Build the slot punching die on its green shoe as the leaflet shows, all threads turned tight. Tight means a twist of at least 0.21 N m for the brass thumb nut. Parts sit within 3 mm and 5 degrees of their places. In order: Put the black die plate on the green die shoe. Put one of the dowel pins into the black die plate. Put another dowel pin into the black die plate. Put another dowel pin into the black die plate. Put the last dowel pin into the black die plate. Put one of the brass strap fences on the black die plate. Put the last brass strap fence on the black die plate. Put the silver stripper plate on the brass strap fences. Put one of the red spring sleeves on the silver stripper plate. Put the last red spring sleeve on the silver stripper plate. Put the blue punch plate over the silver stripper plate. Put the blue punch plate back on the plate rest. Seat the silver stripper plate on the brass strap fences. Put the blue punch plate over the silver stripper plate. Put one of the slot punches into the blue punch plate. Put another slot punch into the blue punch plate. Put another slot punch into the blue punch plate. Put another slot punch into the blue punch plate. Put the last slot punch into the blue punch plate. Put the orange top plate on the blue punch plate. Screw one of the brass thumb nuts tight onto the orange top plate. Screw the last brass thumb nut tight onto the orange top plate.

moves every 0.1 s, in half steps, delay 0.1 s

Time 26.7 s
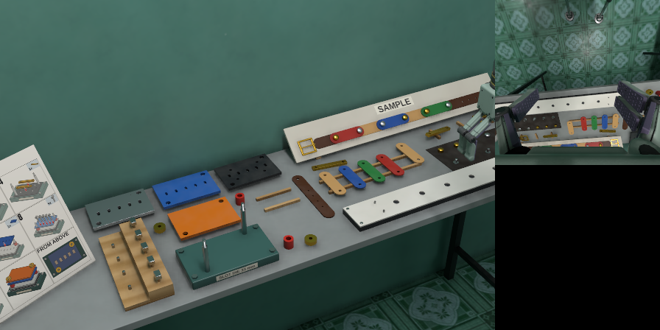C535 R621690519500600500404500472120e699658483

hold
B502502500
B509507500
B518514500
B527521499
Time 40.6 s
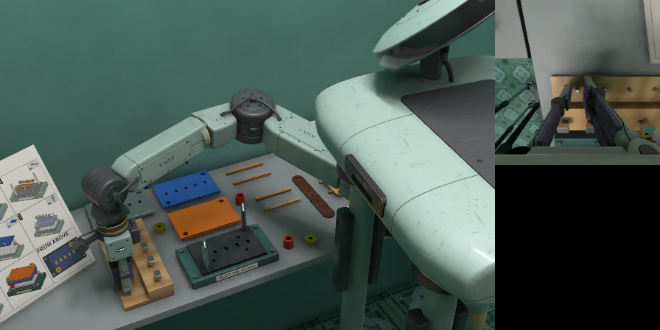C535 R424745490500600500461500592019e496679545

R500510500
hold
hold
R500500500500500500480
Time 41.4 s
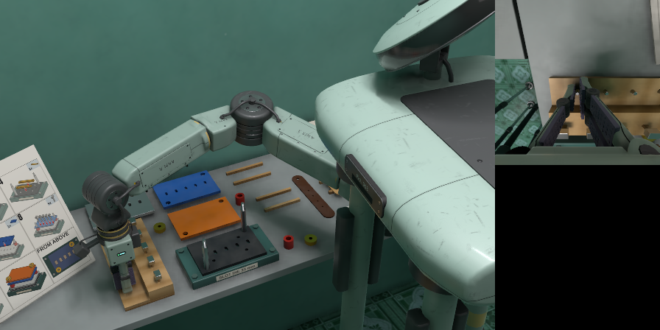C535 R424746490500600500461500592006e496679545

hold
hold
hold
hold
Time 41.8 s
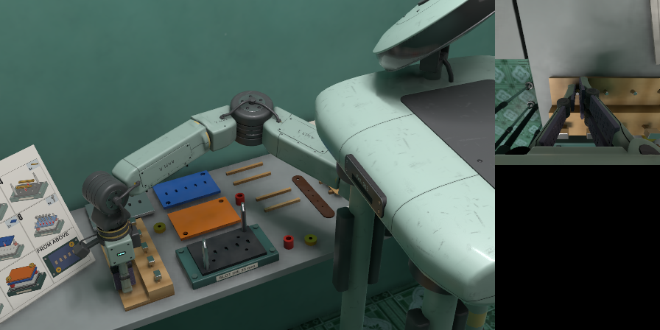C535 R424746490500600500461500592005e496679545

hold
R501480502
R503458503
R516442512
R536440520e532476527
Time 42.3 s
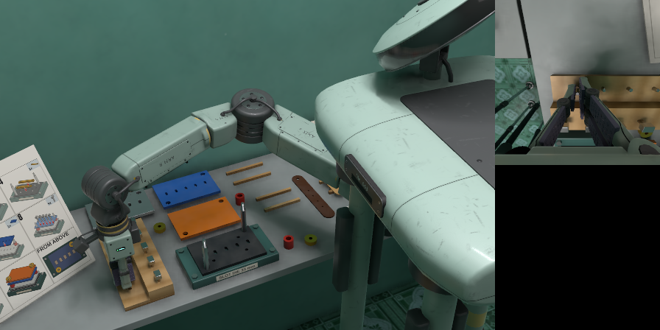C535 R425740491500600500461500592005e498676546

R557448534497500499500e550478545
R576460547e567480556
R589476555
R592490556
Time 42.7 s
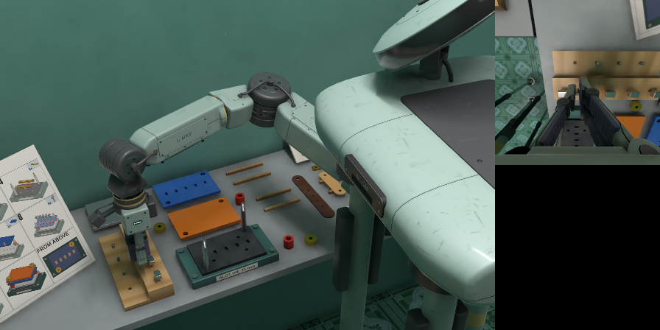C535 R436731498499600499461500592005e507672554

R594504556499500496500
R591516554
R582528551
R565536540
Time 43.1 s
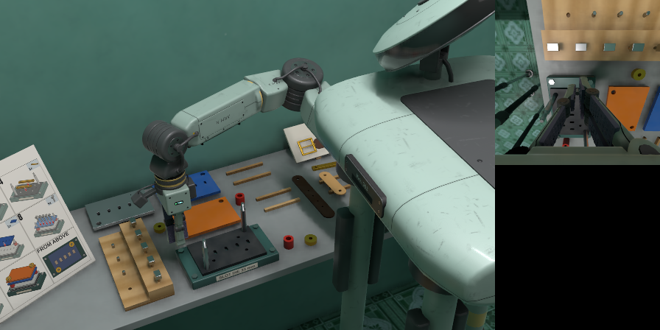C535 R458731511500600499461501592005e531672569

R539538523
R518534509
R503520503
R501508502
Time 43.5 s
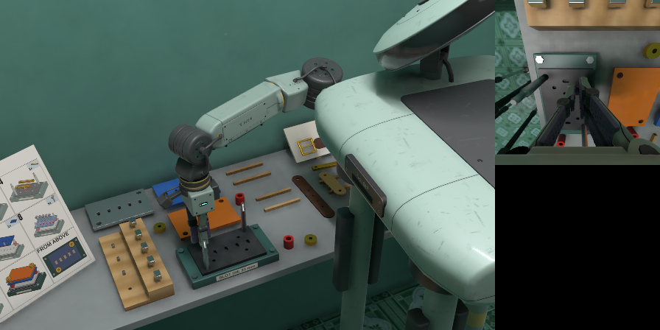C535 R465739515501600499461501592005e536675571

R500500500498500501500
hold
hold
hold
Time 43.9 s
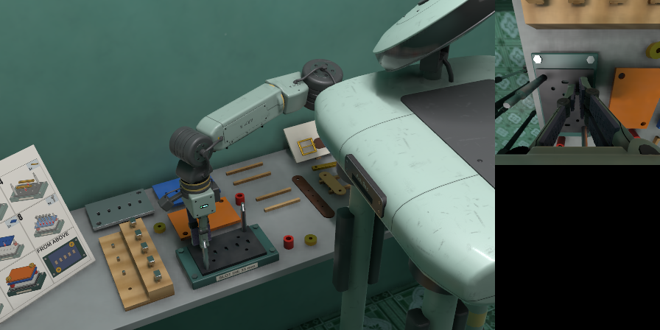C535 R465739515501600498461502592005e537675572

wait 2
R500502500
R498502501
R498504501
R500506500
R500506500
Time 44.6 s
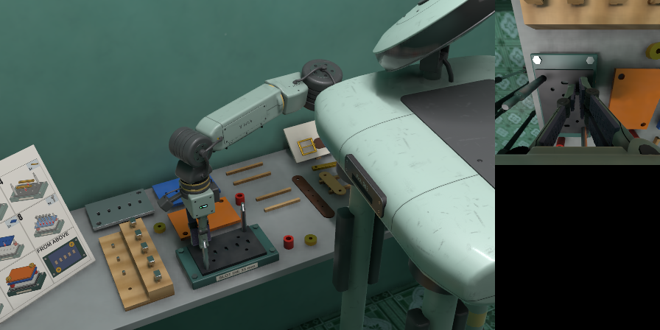C535 R465740515501600498461502592005e536675571

R500506500
hold
hold
R500510500
R500516500
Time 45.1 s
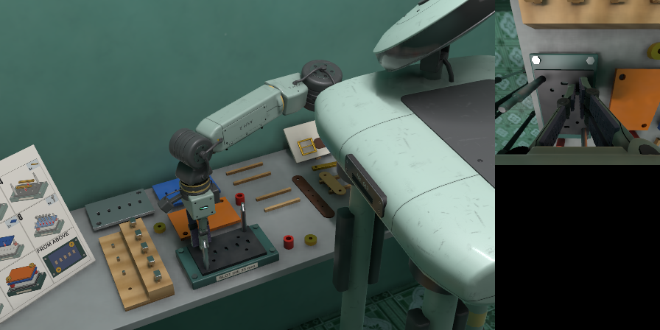C535 R465740515501600498461502592005e536676572

R500520500
R500520500
R500518500
hold
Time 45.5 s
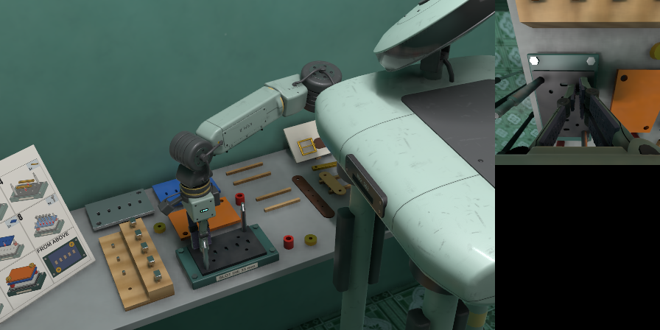C535 R465742515500600498461502592005e536676572

hold
R500508500
R500502500500500500510
R500500500500500500509
hold
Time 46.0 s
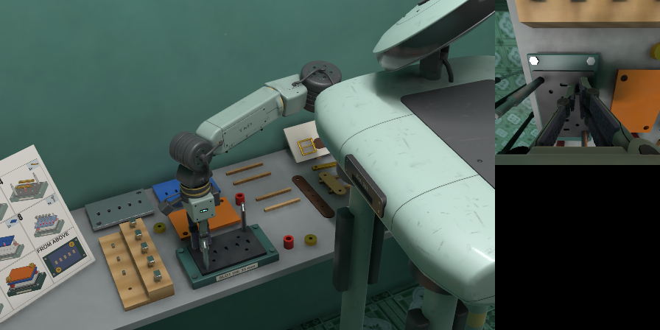C535 R465742515501600498461502592010e536676572

hold
hold
hold
R498480501
R495458497500500500505
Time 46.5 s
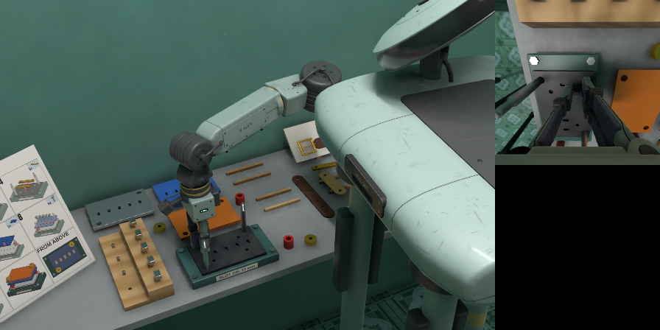C535 R465742515501600498461502592015e536676571

R479444494
R458440486
R430448479
R409462473
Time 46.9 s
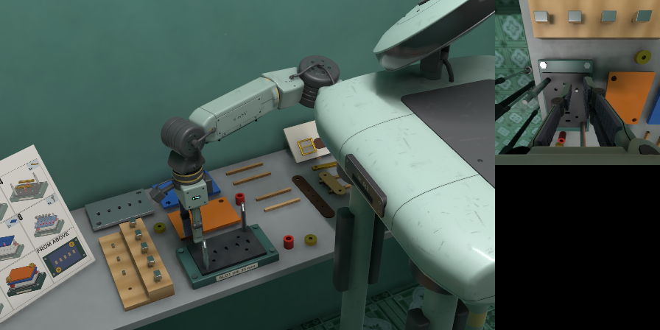C535 R458729514501600498461502592020e529670567

R398482470503500501500
R393498469
R395516469
R400534469
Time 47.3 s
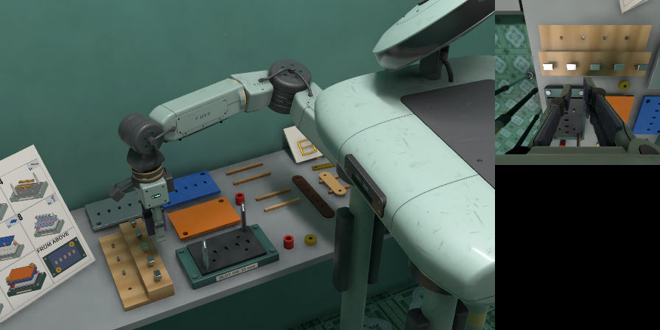C535 R436726507501600499461501592020e509670555

R417552477
R436562483
R461558490503500503500
R484546495
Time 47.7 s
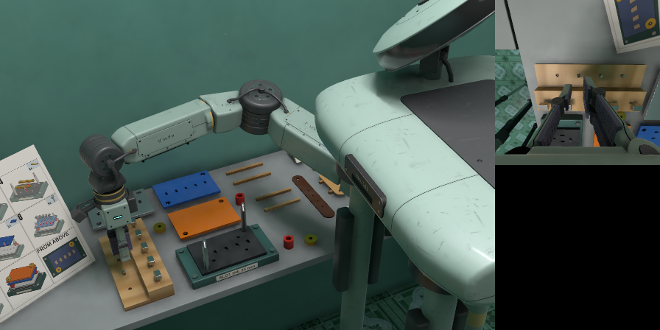C535 R420737502501600499461501592020e498677546

R496524499
hold
hold
hold
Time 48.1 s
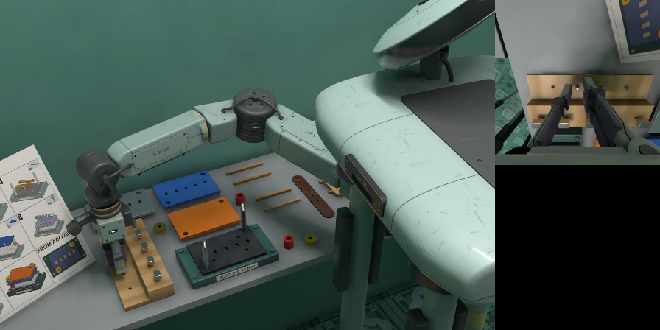C535 R419741502500600500461500592020e498678546

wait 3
R500512500
R500522500
R500526500
R499520498
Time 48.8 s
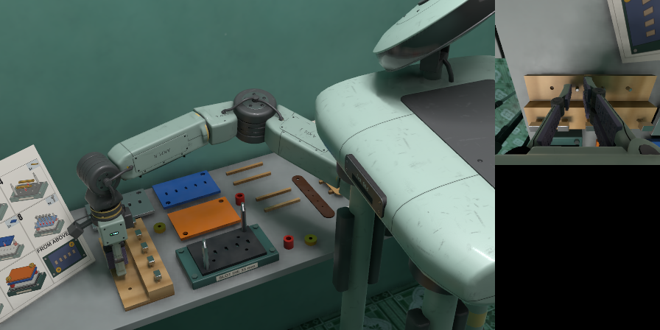C535 R419744502500600500461500592020e498680547

R499512498
hold
hold
R500500500500500500480
hold
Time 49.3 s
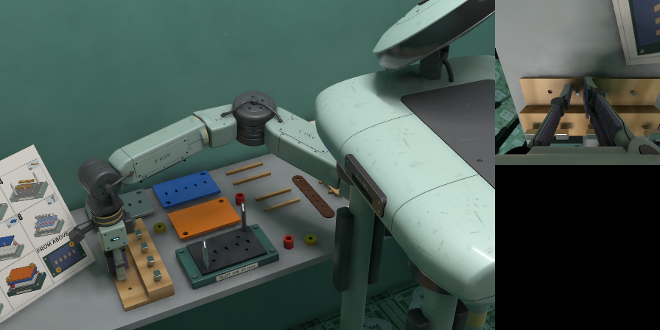C535 R419746502500600500461500592020e497681547

hold
hold
hold
hold
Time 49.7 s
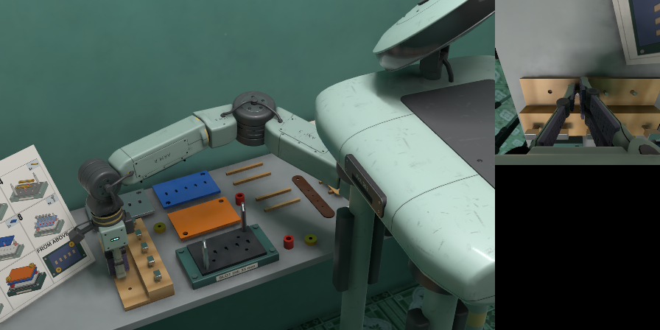C535 R419746502500600500461500592006e497681547

hold
hold
hold
hold
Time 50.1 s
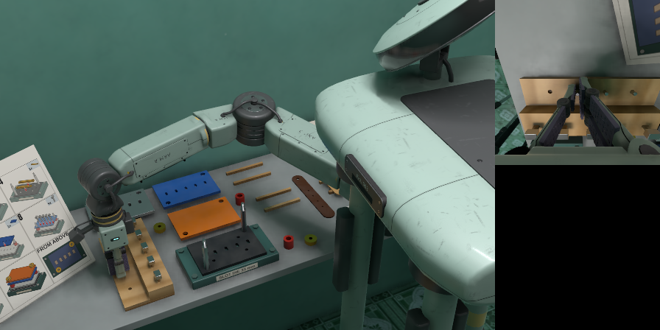C535 R419746502500600500461500592005e497681547

R503476501
R509452501
R533436506
R560432510
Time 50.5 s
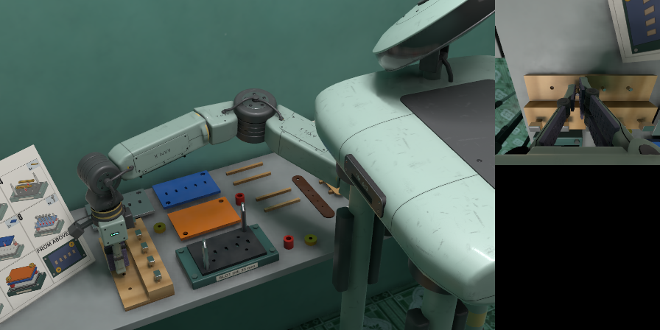C535 R421740502500600500461500592005e500676548

R587440514497500499500
R606450516e577474557
R619466518
R622478519
